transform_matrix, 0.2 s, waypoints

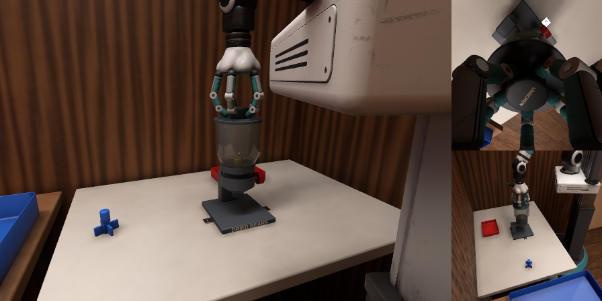R 407 256 283, 0 0 -100, -96 -27 0, 45, tips 0 -31 145, 29 -10 146, 19 24 146, -17 25 146, -29 -9 145. Base. Camera -259 276 360, 97 2 -26, 1 -100 -1
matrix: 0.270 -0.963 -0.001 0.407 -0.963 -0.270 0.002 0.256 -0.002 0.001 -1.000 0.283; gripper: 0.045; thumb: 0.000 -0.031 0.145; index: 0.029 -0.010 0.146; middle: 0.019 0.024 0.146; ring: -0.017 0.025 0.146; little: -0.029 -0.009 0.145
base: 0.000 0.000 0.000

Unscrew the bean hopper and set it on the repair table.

matrix: 0.268 -0.963 -0.002 0.407 -0.963 -0.268 0.001 0.256 -0.002 0.001 -1.000 0.292; gripper: 0.030; thumb: 0.000 -0.006 0.131; index: -0.007 0.001 0.123; middle: -0.004 -0.007 0.122; ring: 0.006 -0.005 0.122; little: 0.005 0.002 0.123
